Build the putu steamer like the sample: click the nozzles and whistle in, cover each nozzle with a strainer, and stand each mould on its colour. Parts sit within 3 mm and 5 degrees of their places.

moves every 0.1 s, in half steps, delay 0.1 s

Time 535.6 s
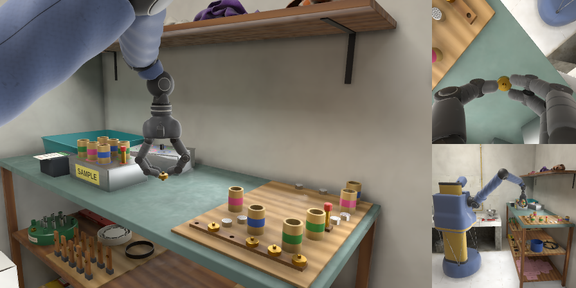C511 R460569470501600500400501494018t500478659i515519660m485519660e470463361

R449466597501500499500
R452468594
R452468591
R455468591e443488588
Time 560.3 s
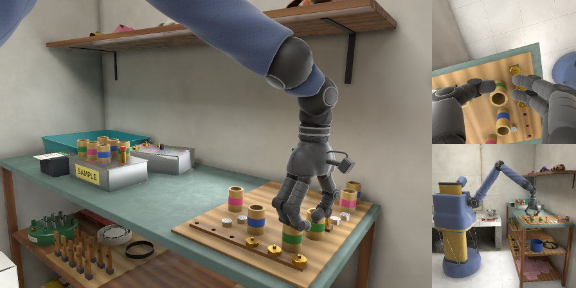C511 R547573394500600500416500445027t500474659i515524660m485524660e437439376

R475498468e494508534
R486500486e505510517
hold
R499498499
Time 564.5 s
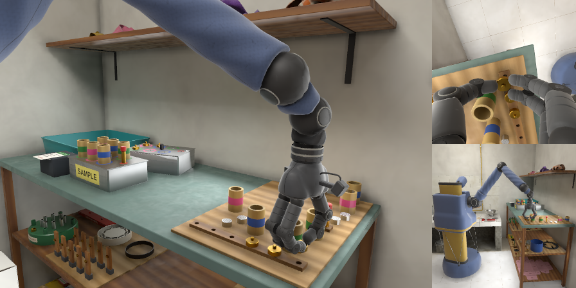C511 R543580391500600500417500444018t500477659i515517660m485518660e437441386

R516444574500496500500t500515491i500489494m500486493e506506506
R515464596500494500500t500517491i500488494m500485493e514516517
R508484609501492499500t500517490e518524527
R497496615503492500500e514526534
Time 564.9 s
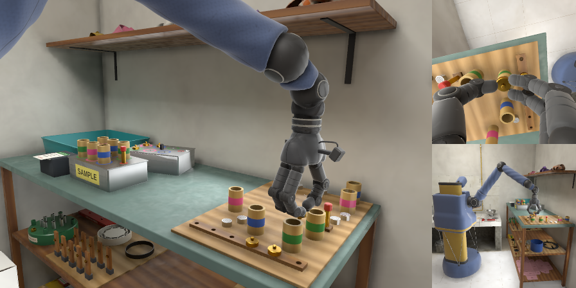C511 R547570409500600500419500441018t500477660i515517660m485518660e435441387

R485496612503492500500e509522536
R477492611501492499500
R470492610501492499500
R463494608501492499500
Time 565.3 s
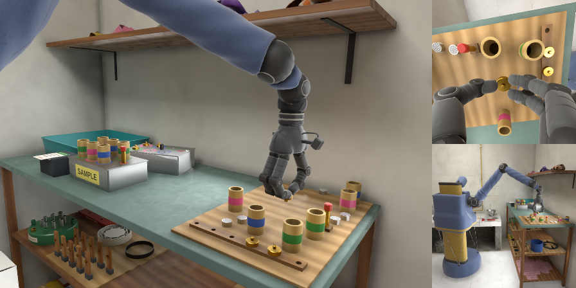C511 R544570433500600500423500436017t500477660i515517660m485518660e434444395

R457496605503492500500
R452494602503492500500
R447494601503492500500
R443494597503494500500
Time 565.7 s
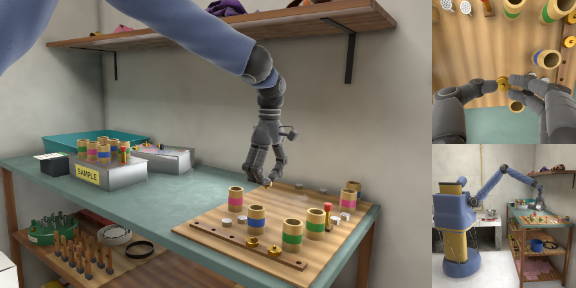C511 R535569456501600500427501432017t500477660i515517660m485518660e430445402

R440494597503492500500e484516541
R438492594501492499500t500516490i500489495m500487493
R435494594501492499500m500486493
R432494591503492500500
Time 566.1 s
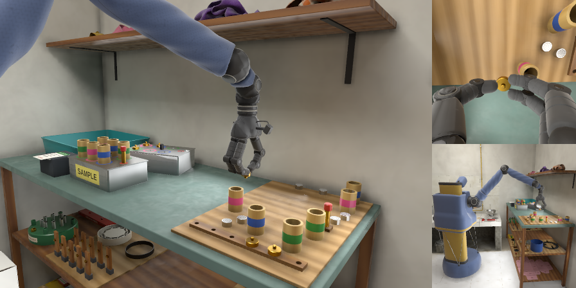C511 R522569477502600500431501428017t500477660i515517660m485518660e424446410

R431494587501492501500i500489494
R429494585501492501500t500515491i500490495m500487494
R426494588503492500500t500513493i500492496m500489495
R424494585503492500500e480520539
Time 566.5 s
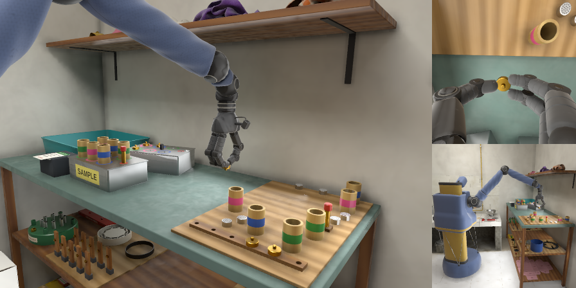C511 R507568497501600501435502424017t500477660i515517660m485518661e418448416

R422492584503494500500t500513492
R422492581503494500500m500488494
R419492581501492501500m500489494
R421494579501492501500e495520527
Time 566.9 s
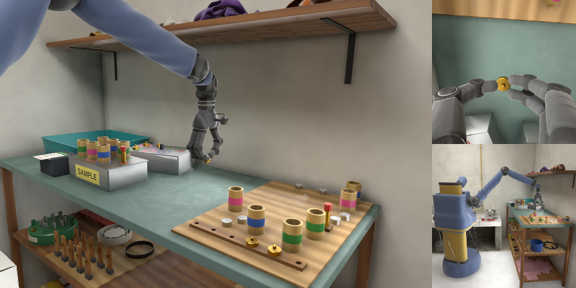C511 R490568515502600502439502421017t500477660i515517660m485518661e411449423

R421494579503492500500e500520523
R418494576503492500500e497522525
R414492578501492499500t500514492i500491496m500488494e492524532
R415492576501492499500t500516490i500490495m500487493e491528537
